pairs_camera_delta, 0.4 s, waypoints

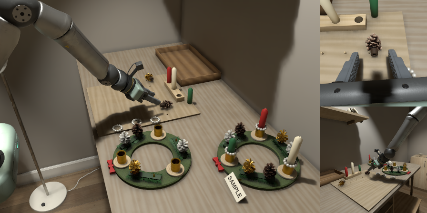R -23 -33 1119, 72 35 60, 38 52 -76, 50. Camera 1572, -1 -82 -57

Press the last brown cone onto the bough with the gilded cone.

position x=+15 y=+8 z=+12
